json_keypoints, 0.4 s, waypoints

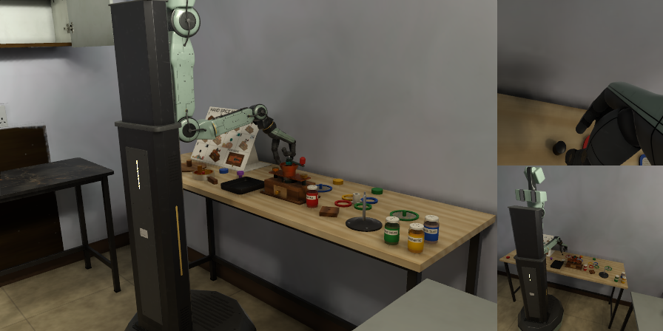R 493 -169 884, 0 0 -100, 79 -61 0, 15, tips 19 32 149, 21 81 150, 8 52 90, -13 48 80. Base. Camera -1143 -1371 1391, 73 63 -25, 65 -76 -3
{"arm": {"points": [492.8, -168.9, 1004.2, 478.9, -157.8, 884.2, 506.9, -179.6, 884.2], "thumb": [19.4, 32.0, 148.7], "index": [20.5, 80.9, 150.3], "middle": [8.2, 52.2, 89.5], "ring": [-13.4, 48.4, 79.8]}, "base": [0.0, 0.0, 0.000]}

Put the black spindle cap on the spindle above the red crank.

{"arm": {"points": [496.2, -161.6, 960.9, 482.9, -150.9, 840.8, 511.0, -172.5, 841.0], "thumb": [19.7, 31.6, 148.8], "index": [20.8, 80.8, 150.4], "middle": [8.1, 52.4, 89.1], "ring": [-13.4, 48.3, 79.4]}, "base": [-0.1, 0.0, 0.000]}
